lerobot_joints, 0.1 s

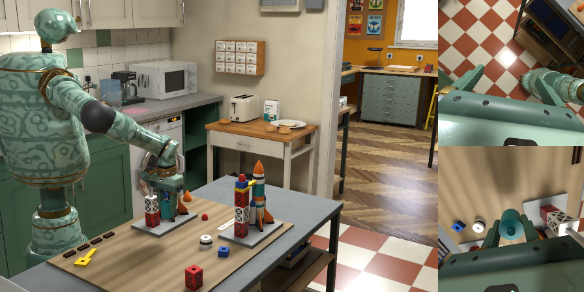R joints 57 83 -87 109 94 -72 21, 319 -447 133, 0 0 -100, -49 87 0, 42. L joints -53 48 58 132 109 -88 0, 264 443 271, 43 -25 -87, -51 -86 0, 110. Torso joints 464. Base. Camera -154 -1830 759, 42 87 -27, 90 -43 0
{"right_j1.pos": 57.0, "right_j2.pos": 83.0, "right_j3.pos": -87.3, "right_j4.pos": 109.0, "right_j5.pos": 94.1, "right_j6.pos": -72.0, "right_j7.pos": 20.8, "right_grip.pos": 39, "left_j1.pos": -53.2, "left_j2.pos": 48.4, "left_j3.pos": 58.0, "left_j4.pos": 132.1, "left_j5.pos": 108.7, "left_j6.pos": -87.9, "left_j7.pos": -0.3, "left_grip.pos": 100, "t1.pos": 464.2, "forward.pos": 0.0, "left.pos": 0.0, "turn_left.pos": 0.0}

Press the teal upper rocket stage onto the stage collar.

{"right_j1.pos": 65.7, "right_j2.pos": 78.2, "right_j3.pos": -89.4, "right_j4.pos": 109.4, "right_j5.pos": 98.7, "right_j6.pos": -80.4, "right_j7.pos": 27.7, "right_grip.pos": 30, "left_j1.pos": -53.2, "left_j2.pos": 48.4, "left_j3.pos": 57.8, "left_j4.pos": 132.0, "left_j5.pos": 108.6, "left_j6.pos": -87.8, "left_j7.pos": -0.5, "left_grip.pos": 100, "t1.pos": 465.1, "forward.pos": -0.1, "left.pos": -0.2, "turn_left.pos": 0.0}
